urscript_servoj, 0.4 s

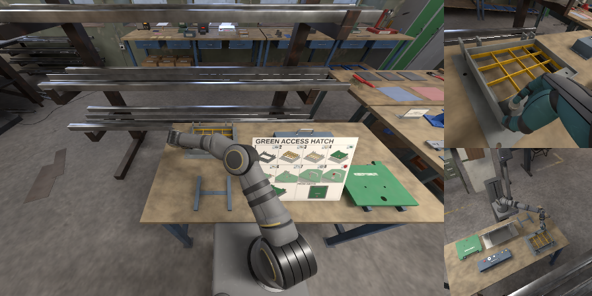R joints -19 64 45 62 99 -71 -36, 570 328 63, 30 34 -89, 49 -85 -16, 15, tips 13 19 104, 14 57 104, 5 36 62. Torso joints 589. Base. Head 0 49. Camera 16 157 679, 66 0 -75, 0 -100 0
servoj([-0.3246, 1.1109, 0.7890, 1.0756, 1.7296, -1.2342, -0.6264])
rq_move(208)
set_thumb([0.013, 0.019, 0.104])
set_index([0.014, 0.057, 0.104])
set_middle([0.005, 0.036, 0.062])
set_torso([0.589])
set_base([0.000, 0.000, 0.0000])
set_head([0.0002, 0.8515])

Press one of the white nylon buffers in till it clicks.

servoj([-0.3327, 1.0978, 0.7844, 1.0747, 1.7290, -1.2532, -0.6412])
rq_move(201)
set_index([0.012, 0.061, 0.106])
set_torso([0.588])
set_base([0.000, 0.000, 0.0003])
set_head([-0.0023, 0.8503])
